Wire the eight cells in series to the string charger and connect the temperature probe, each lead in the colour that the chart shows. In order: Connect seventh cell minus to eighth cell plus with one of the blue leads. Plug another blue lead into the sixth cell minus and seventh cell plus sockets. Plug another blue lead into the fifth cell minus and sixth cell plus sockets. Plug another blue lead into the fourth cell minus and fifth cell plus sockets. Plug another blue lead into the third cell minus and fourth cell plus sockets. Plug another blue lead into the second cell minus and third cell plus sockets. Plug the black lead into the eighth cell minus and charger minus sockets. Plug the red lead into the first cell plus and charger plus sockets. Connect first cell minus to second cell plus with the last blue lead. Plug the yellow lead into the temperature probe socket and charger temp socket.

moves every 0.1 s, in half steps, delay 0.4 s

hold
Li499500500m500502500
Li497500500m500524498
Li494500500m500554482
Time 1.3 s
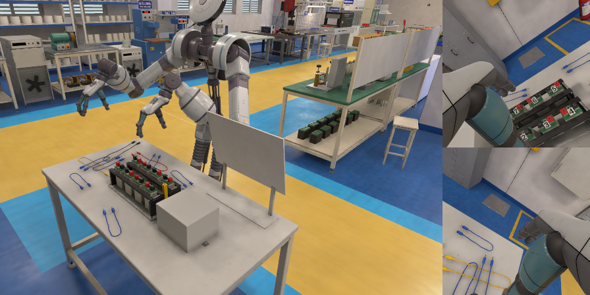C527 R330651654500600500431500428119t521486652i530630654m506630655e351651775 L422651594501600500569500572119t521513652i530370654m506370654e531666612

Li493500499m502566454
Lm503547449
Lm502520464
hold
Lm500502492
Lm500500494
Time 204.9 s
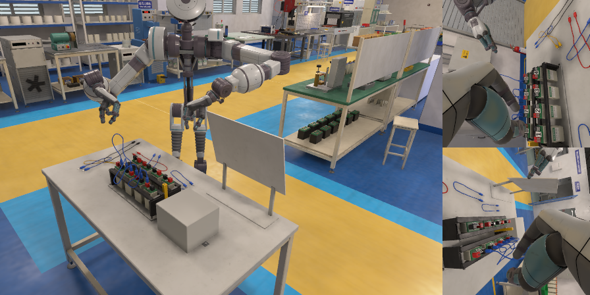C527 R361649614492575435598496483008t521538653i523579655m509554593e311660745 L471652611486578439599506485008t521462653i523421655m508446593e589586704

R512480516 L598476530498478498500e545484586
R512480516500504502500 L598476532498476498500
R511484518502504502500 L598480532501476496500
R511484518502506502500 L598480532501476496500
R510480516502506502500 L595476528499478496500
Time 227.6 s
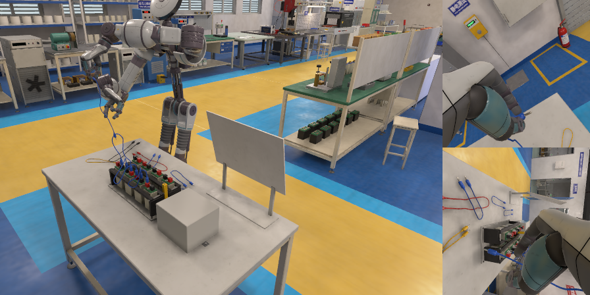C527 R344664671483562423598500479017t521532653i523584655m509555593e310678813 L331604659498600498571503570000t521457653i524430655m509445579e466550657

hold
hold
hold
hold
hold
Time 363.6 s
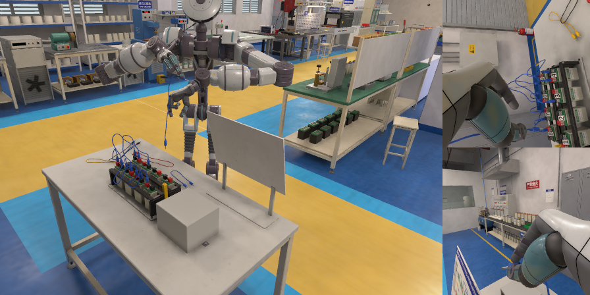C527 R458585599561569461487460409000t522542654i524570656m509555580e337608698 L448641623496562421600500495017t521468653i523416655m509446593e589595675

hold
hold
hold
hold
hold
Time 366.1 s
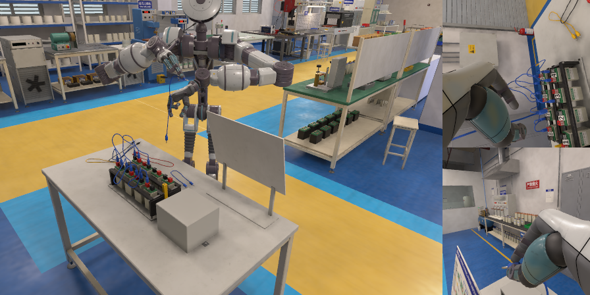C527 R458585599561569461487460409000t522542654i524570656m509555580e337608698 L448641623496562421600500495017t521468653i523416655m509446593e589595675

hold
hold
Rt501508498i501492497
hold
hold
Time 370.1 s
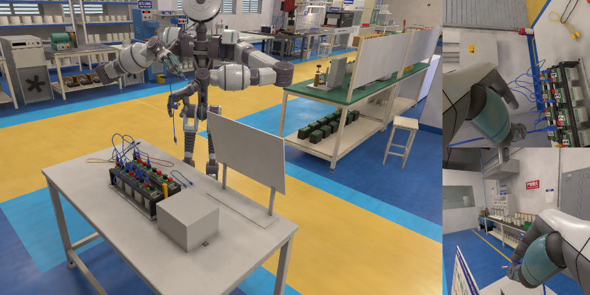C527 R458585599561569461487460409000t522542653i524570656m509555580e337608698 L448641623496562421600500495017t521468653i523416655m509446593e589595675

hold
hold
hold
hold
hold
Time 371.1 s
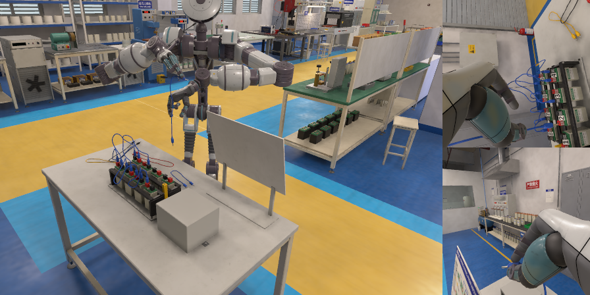C527 R458585599561569461487460409000t522542653i524570656m509555580e337608698 L448641623496562421600500495017t521468653i523416655m509446593e589595675

hold
hold
hold
hold
hold
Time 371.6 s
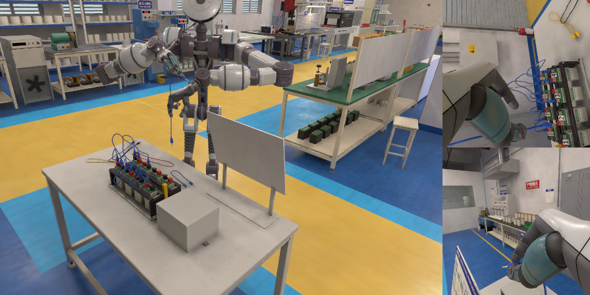C527 R458585599561569461487460409000t522542653i524570656m509555580e337608698 L448641623496562421600500495017t521468653i523416655m509446593e589595675

hold
hold
hold
hold
hold
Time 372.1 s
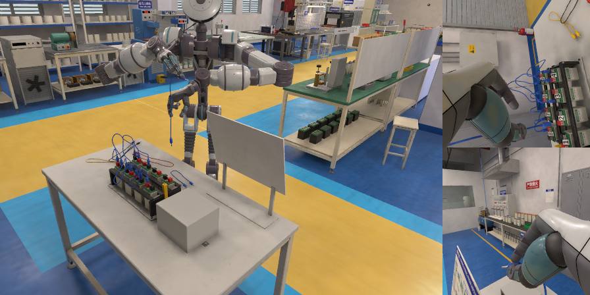C527 R458585599561569461487460409000t522542653i524570656m509555580e337608698 L448641623496562421600500495017t521468653i523416655m509446593e589595675

hold
hold
hold
hold
hold
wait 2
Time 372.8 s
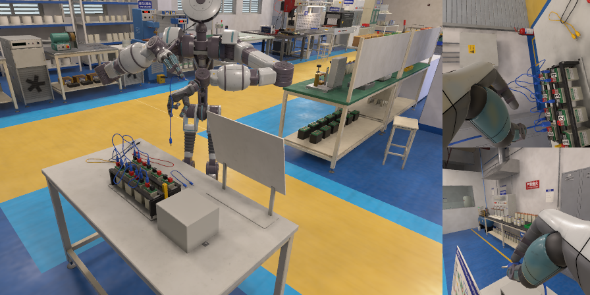C527 R458585599561569461487460409000t522542653i524570656m509555580e337608698 L448641623496562421600500495017t521468653i523416655m509446593e589595675

hold
hold
hold
hold
hold
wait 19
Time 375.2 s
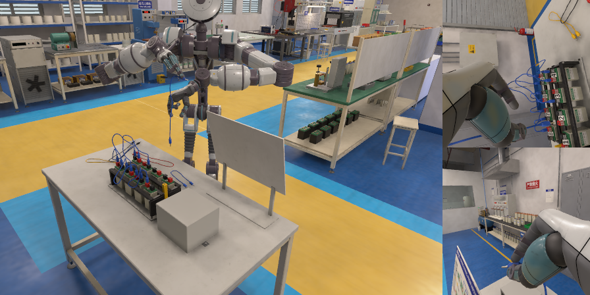C527 R458585599561569461487460409000t522542653i524570656m509555580e337608698 L448641623496562421600500495017t521468653i523416655m509446593e589595675

hold
hold
hold
hold
hold
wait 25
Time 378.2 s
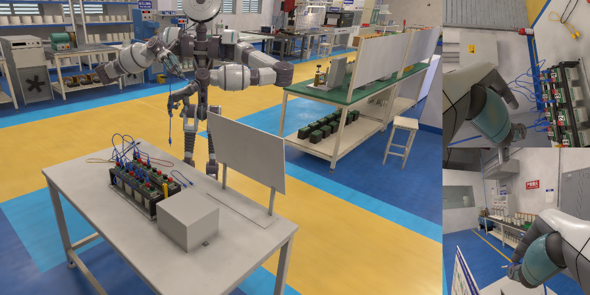C527 R458585599561569461487460409000t522542653i524570656m509555580e337608698 L448641623496562421600500495017t521468653i523416655m509446593e589595675

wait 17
L497512491502500500500
L493526479506500499500
L486546461509500497500
L483558446511500498500
L480568440512500498500
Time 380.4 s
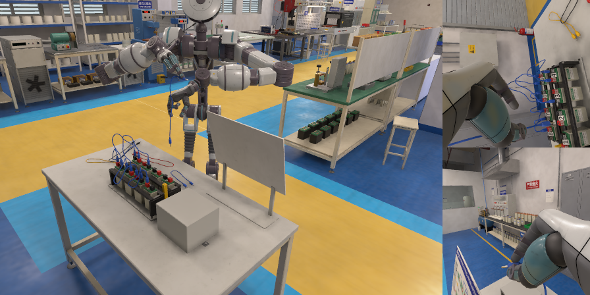C527 R458585599561569461487460409000t522542653i524570656m509555580e337608698 L447641623496562421600500495017t521468653i523416655m509446593e589595675

L482564440512500498500
L486552447511500498500
L491538456506500499500
L496524461
L498518465e485496491
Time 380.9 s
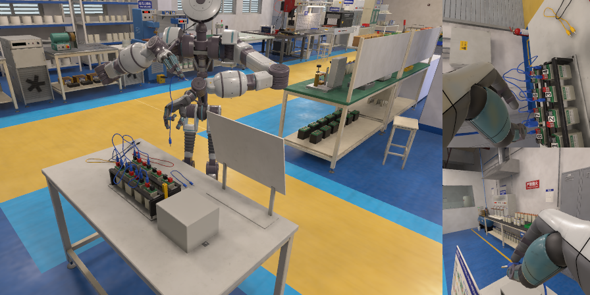C527 R458585599561569461487460409000t522542653i524570656m509555580e337608698 L444653613497568426600499495017t521468653i523416655m509446593e582598672

L501512472
L499508480
hold
hold
hold
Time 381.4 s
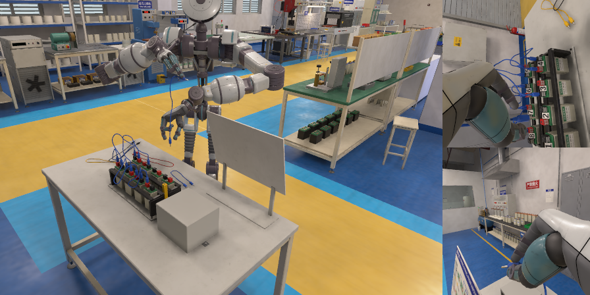C527 R458585600561569461487460409000t522542653i524570656m509555580e337608698 L442664600498571430600498495017t521468653i523416655m509446593e576599668

hold
hold
hold
hold
hold
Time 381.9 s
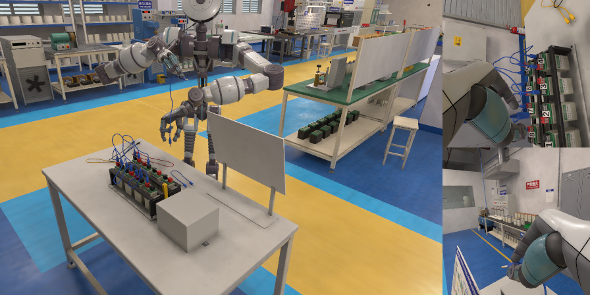C527 R458585599561569461487460409000t522542653i524570656m509555580e337608698 L442664598498571430600498495017t521468653i523416655m509446593e575598668

hold
hold
hold
hold
hold
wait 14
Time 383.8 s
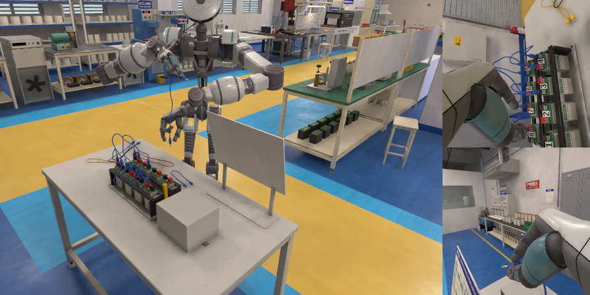C527 R458585599561569461487460409000t522542653i524570656m509555580e337608698 L442664598498571430600498495017t521468653i523416655m509446593e575599668

hold
hold
hold
hold
hold
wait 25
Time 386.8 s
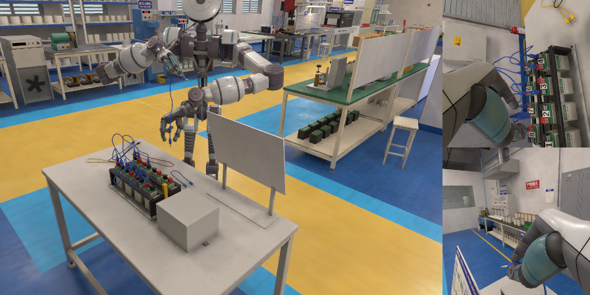C527 R458585599561569461487460409000t522542653i524570656m509555580e337608698 L442664598498571430600498495017t521468653i523416655m509446593e575599668

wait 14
L502506500t501498500i500501500
L504510501t501496500i501505500
L504510501t501495500
Lt500496500i500505500
R500500500 Lt500497500i500505500
Lt500497500
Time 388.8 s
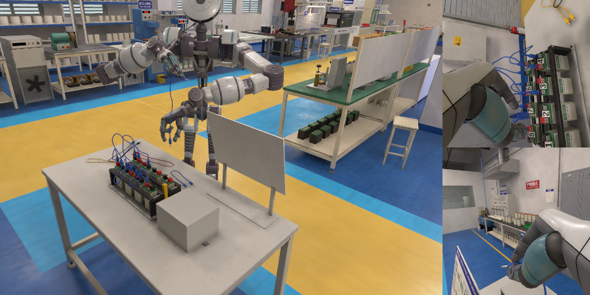C527 R458585599561569461487460409000t522542653i524570656m509555580e337608698 L442665598498571430600498495016t521467653i523416655m509446593e575599668

Lt500497500i501505500
Lt500497500i501505500
Lt500497500i501505500
Lt499496500i500505500
Lt500501500i500502500
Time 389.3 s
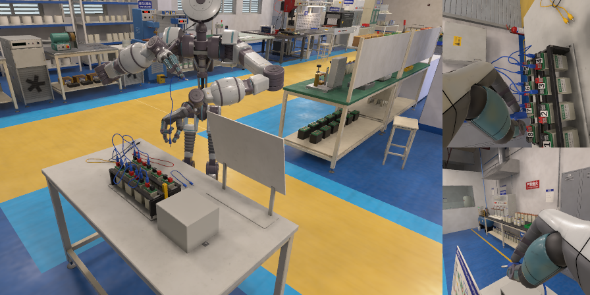C527 R458585599561569461487460409000t522542653i524570656m509555580e337608698 L443666599498571430600498495006t522461653i524424655m509446593e575600668

Lt500496499i500505498m500500499
Lt501491497i502509496m500501496
Lt501487496i502511496
Lm500500496
Li501511497m500500496
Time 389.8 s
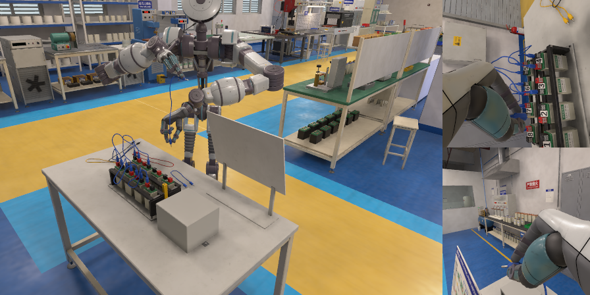C527 R458585599561569461487460409000t522542653i524570656m509555580e337608698 L443666599498571430600498495002t521459653i524429655m509446593e575600668

Li502512496m500500496
Lm500500496
Lm500500496
hold
Lt502489497m500500496
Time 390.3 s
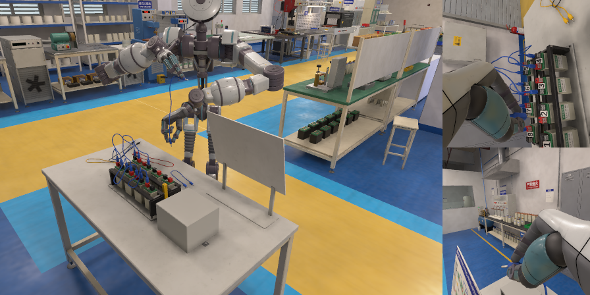C527 R458585599561569461487460409000t522542653i524570656m509555580e337608698 L443666599498571430600498495000t521457652i524430655m509446587e575600668

hold
hold
Lm500498498
hold
hold
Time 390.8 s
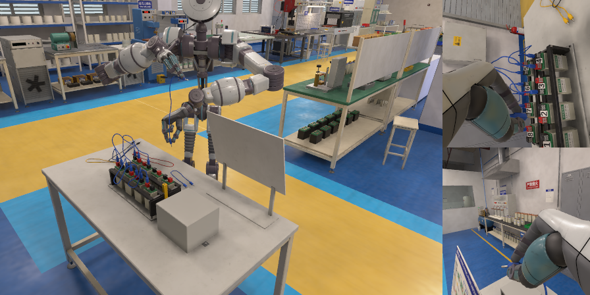C527 R458585599561569461487460409000t522542653i524570656m509555580e337608698 L443666599498571430600498495000t521457652i525430655m509446582e575600668

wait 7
R494504499497496504500 L504494503
R486508498495492507500 L509488506500502500500
R476514498492484513500t500508498i501491497 L520480511502506500500
R468520497487478516500 L527472519502508502500
R460524495485472520500 L533466522502510502500
R458528495486470522500t501510498i501490497 L535466522502510502500
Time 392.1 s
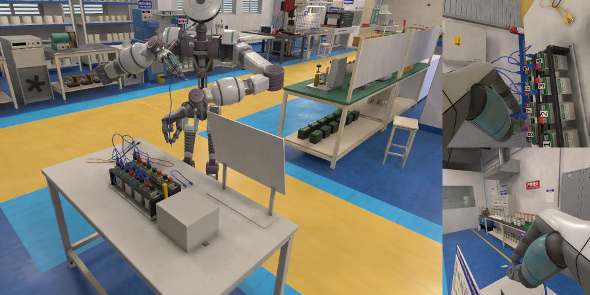C527 R458585599560570461489459409000t522542653i524570656m509555580e337608698 L443666599498571430600498495000t522457652i525430655m509444578e575599668

R454526494484470522500t502512497i502489497m500501499 L535462520500510502500
R456528495485470520500t502513496i502488496 L535464520502510502500
R458528495485472520500t502514496i502487495 L531464519502510502500
R464526498484472522500t502515496i502485495m500500499 L525460518502508502500e528448517
R471528501482472523500 L519462517502506500500
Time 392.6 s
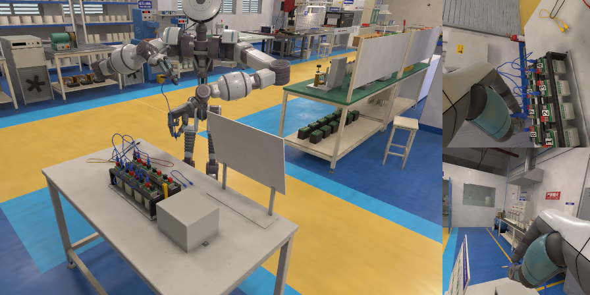C527 R449591598556575465513450415000t521542654i524569655m509555580e328604706 L450658603492572431599499488000t522457652i525430655m509444578e584592672

R475530502482472523500 L516460515502504500500
R479534505482474523500 L512462516504502503500
R479530505482474523500 L510458514
R481530505482474523500 L512458514502502502500
R481532505482474523500 L512458514502502502500
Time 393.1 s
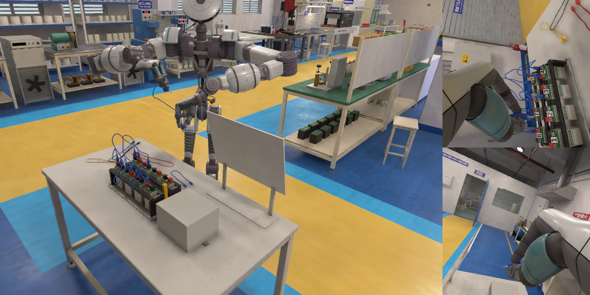C527 R440597598550580466541444428000t521543654i524569655m509556579e321597712 L456649608486572432598501481000t522457652i525430655m509444578e593580677

R481534505480474523500 L510460514502502502500
R479530505480474523500 L510458514502502502500
R483532505482474523500e504512501 L508458513
R487532508482474523500e504508499 L504458513502500502500
R490534509480474523500 L498458512502498502500
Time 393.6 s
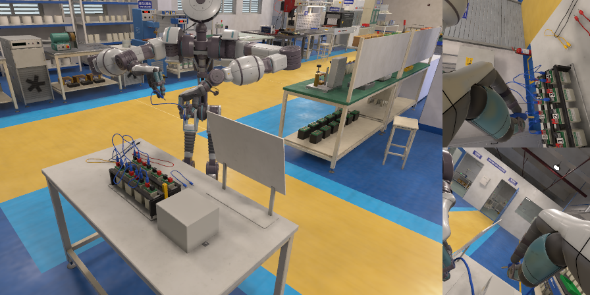C527 R434607599541583463570445454000t521542654i524569656m509556579e321599714 L460638612483572433598503479000t522457652i525430655m509444578e598573681

R496536512480474525500t503513496i502488496 L494460509502496502500
R500534512480476525500t503512496i502490496 L490458509502494502500e498480500
R500534514480476523500t503514496i502488496 L490456509502494502500
R500536514480476523500t503512496i502490496 L490456509502494502500
R498534514480476523500t503508498i501494498 L489456508502494502500
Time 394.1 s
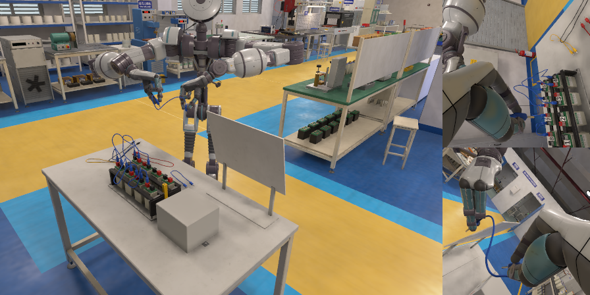C527 R429615600533583456588455482000t521542654i524569656m509556579e321604715 L461627616481573434597506478000t522457652i525430655m509444578e601568684

R500534514480476525500t503509497i501492497 L489454508502494502500
R500536514482476525500t502508498i501493498 L489456508502494502500
R502536514482476523500t498503499i500497499m500500501e500498498 L489456508502494502500
R504536515482480521500t499504499i501495499 L485456508502492502500
R515540519485490518500t498499501i499501501m500498514 L471452503499488504500t503489497
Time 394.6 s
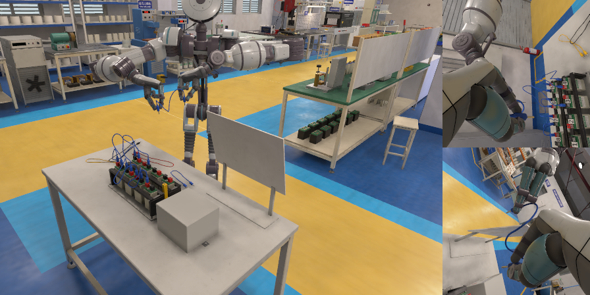C527 R429624603527580446596474509000t522543654i525569655m509556579e322607715 L459615618483573434598508484000t522457652i525430655m509444578e600563684

R530540525490500513500t499502501i500499501 L453448500499482504500
R543542532497512508500i500497500 L440448496502478502500e437470461
R547538532500518502500t500505500i500499500 L434450493502476502500e428466458
R539528525500516500500t500504499i501496499m500501500 L448462493500480502500
R520516513t500506498i501494498m500500497 L474484496
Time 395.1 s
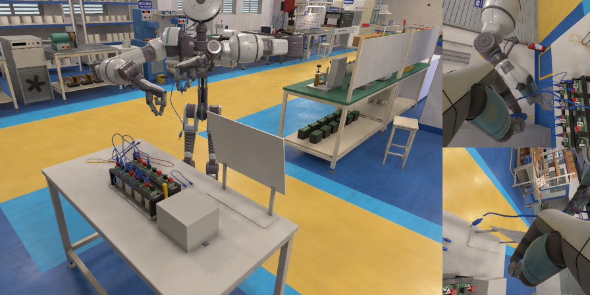C527 R430634607522575437596497529000t522547653i525565654m509555583e322608715 L454603620486574434599511491000t522457652i525430655m509444578e597559682

Rt501511496i502488496m500499496 Lt500488497
Rt501515495i502485494m500500496
Rm500500496
Rm500500496
Rm500500496
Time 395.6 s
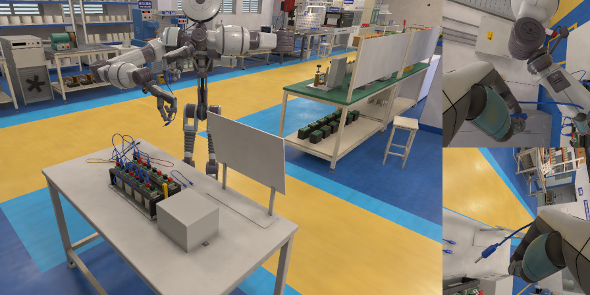C527 R438642613512574434598501519000t522548654i525565655m509554592e323609715 L442594618496574433599512508000t523457653i525430655m509444578e583553673

Rm500500496
Rm500500496
Rm500500496
Rm500501497
R502502502500502500500t502511496i502489496m500501500 L496498499500498500500
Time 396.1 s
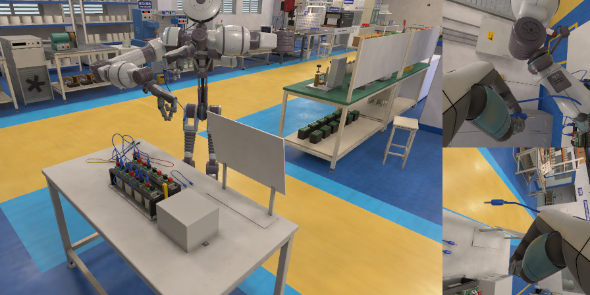C527 R439642613512574434598500519000t521549653i525564655m509554585e323609715 L442593618496574433599513508000t521457653i525430655m509444578e584553673

R505504507500504500500t501501498i500500499m500500506 L490494500
R505506507t500491500i498512501m500499511 L490494500500498500500
R501502504i498514501m500500511
R499500504498500500500t500498501i499504500
R501496508494500499500t500498501i500501500 L500500500
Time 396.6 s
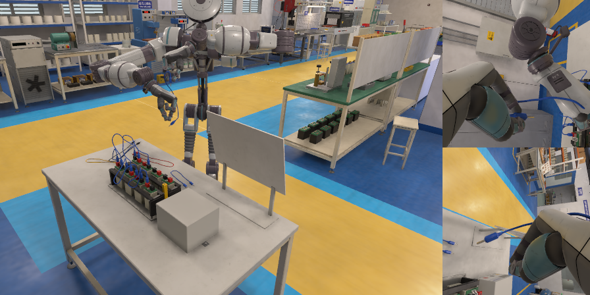C527 R439642613512574434598500518000t521549653i525564655m509555580e323609715 L442593618496574433599513508000t521457653i525430655m509444578e583553673

R499492518486500498500t501496500i500503499
R495486530480500497500t500491500i499508500
R491482543480500497500t500490500i499510500
R492480551482500497500
R492484549488500498500
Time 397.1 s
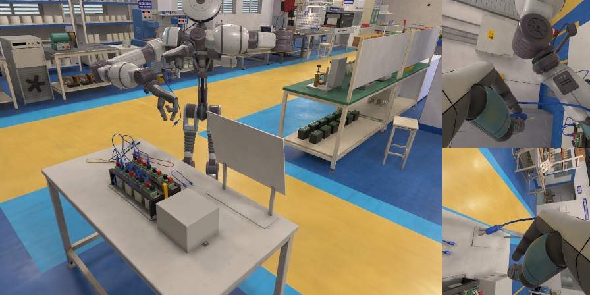C527 R439642615511573433599500517000t521543653i524573655m509554593e322610716 L441592618497574433599513509000t521457653i525430655m509444578e582553673

R496490538
R499494520
R499500506
hold
hold
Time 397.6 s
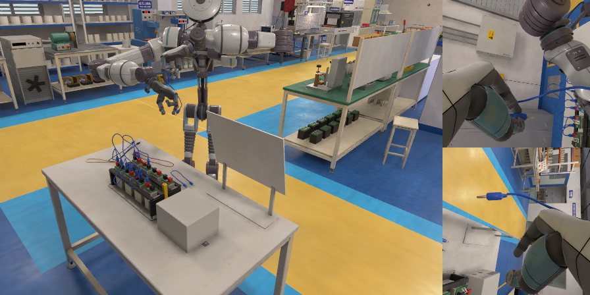C527 R438637625513562423599500517016t521532653i523584655m509555593e315610727 L440592618496574433599513509000t521457653i525430655m509444578e582553672

hold
hold
R500498502
R502498502
hold
